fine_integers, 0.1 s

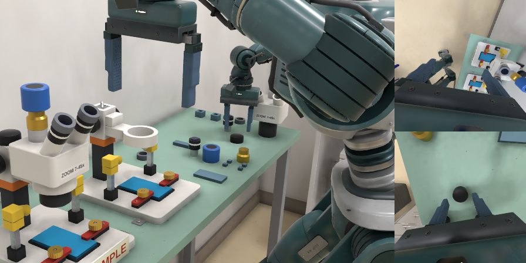R 244 -421 32, 0 0 -100, 100 -7 0, 56. L 329 366 351, 1 0 -100, 94 -35 1, 110. Base. Camera 175 1018 541, 12 -93 -35, -99 -15 4
24402,-42101,3198,-22945,-21403,-9,5585,32904,36586,35121,25745,17868,41,11000,0,0,0

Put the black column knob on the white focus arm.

24402,-42102,2398,-22941,-21409,-13,5585,32896,36607,35116,25745,17867,40,11000,3,0,0
